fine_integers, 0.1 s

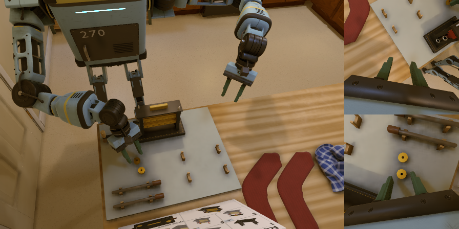R 545 30 46, 38 22 -90, 50 -86 0, 44. L 437 435 179, 29 -30 -91, -71 -71 1, 44. Base. Camera 971 38 872, -57 17 -80, 24 97 4
54550,2969,4627,-28476,-7687,-6539,4363,43708,43549,17934,26937,-11093,5909,4394,0,0,0

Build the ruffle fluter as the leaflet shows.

55154,3336,3124,-28468,-7696,-6567,4363,43706,43539,17946,26933,-11095,5913,4394,-3,13,-1
